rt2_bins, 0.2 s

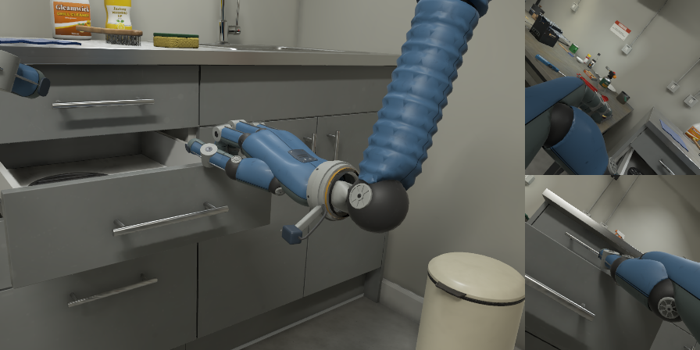R 792 -209 41, 76 0 -65, 65 0 76, 0, tips 106 152 127, 41 129 167, 9 135 177, -23 126 169. L 621 244 285, 75 -60 -29, -64 -76 -8, 154, tips 26 17 196, 37 -167 199, 7 -168 200, -22 -169 194. Camera 111 263 324, 75 -59 -28, -61 -79 5

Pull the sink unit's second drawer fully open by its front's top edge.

0 92 128 129 128 133 128 255 128 128 128 128 128 128 128 128 128 128 128 128 128 128 128 128 128 128 0 128 128 128 128 128 128 128 128 128 128 128 128
